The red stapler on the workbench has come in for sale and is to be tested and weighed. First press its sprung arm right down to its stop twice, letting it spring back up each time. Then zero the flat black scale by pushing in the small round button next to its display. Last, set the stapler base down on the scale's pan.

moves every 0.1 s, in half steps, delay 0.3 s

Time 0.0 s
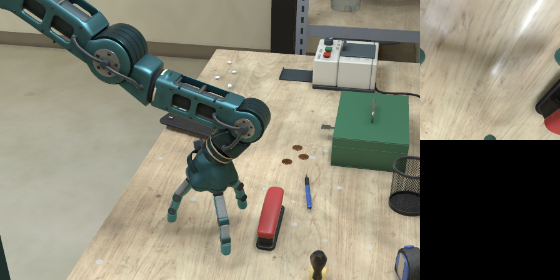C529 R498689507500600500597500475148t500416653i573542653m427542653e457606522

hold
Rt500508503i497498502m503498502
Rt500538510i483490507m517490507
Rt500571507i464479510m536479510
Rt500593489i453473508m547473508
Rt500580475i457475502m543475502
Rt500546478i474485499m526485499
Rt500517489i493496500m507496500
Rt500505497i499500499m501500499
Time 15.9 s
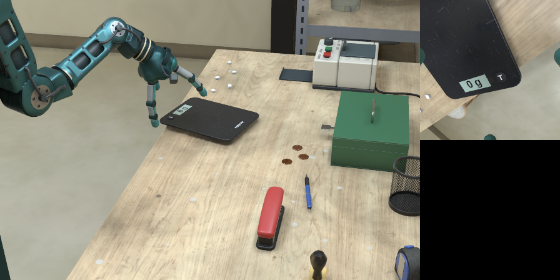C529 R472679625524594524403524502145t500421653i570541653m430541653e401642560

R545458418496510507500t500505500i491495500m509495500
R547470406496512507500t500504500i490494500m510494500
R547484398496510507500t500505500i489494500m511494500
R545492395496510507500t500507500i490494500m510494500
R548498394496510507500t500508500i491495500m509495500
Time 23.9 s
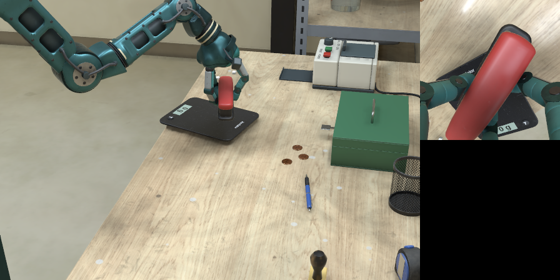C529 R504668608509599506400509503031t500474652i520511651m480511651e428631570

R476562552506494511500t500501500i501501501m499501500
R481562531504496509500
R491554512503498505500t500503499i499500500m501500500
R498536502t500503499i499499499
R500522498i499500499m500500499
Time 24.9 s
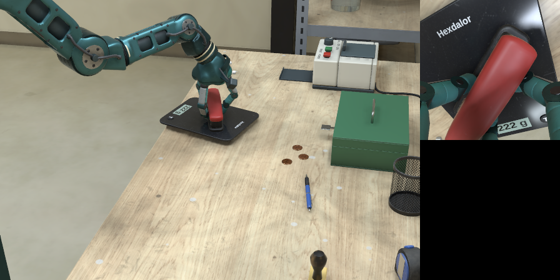C529 R498688625499599510400499496033t500475652i521512652m478513652e430627577

Rt500494500i505503500m494503500
Rt500488500i510506500m488507500
Rt500484500i514508500m482510500
Rt500483500i516509500m484509500
Rt500483500i516509500m486508500
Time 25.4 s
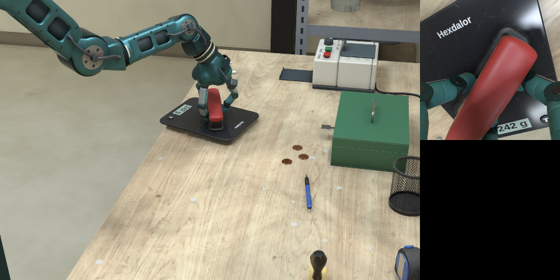C529 R498688625499599510400500496045t500469652i526515652m473516653e430627577

Rm492505500
hold
hold
R498498500
R498490500
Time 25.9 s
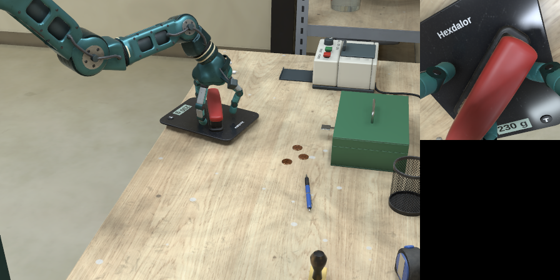C529 R498688625499599510400499496089t500447653i545526653m454526653e430627577

R494474499
R492452498
R490430498
R491416494
R490410492
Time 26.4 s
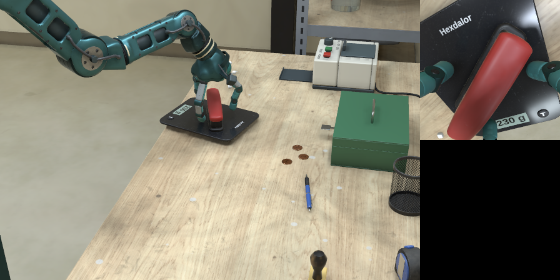C529 R497682625499599511400500496090t500447653i546527653m454527653e429628577

R490412492
R489426494
R493448494
R497470497
hold
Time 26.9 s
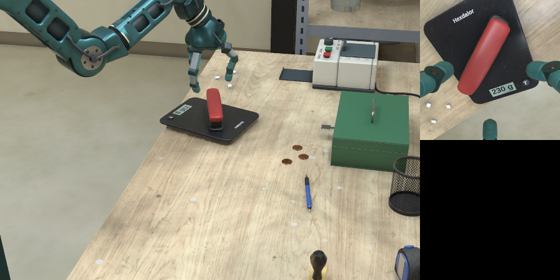C529 R495661624500599511400500496090t500447653i546527653m454527653e429627578

R500498500
hold
hold
hold
hold
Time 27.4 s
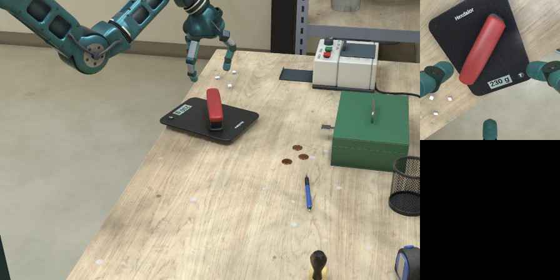C529 R494657623499599510400500496090t500447653i546527653m454527653e430626578

hold
hold
hold
hold
hold
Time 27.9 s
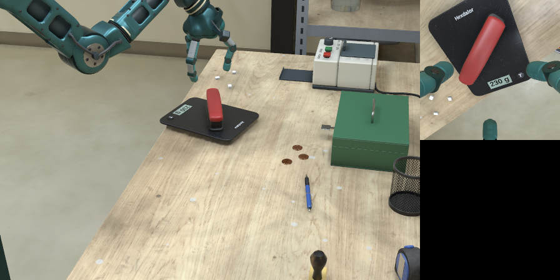C529 R494657623499599510400499496090t500447653i546527653m454527653e430626578

done
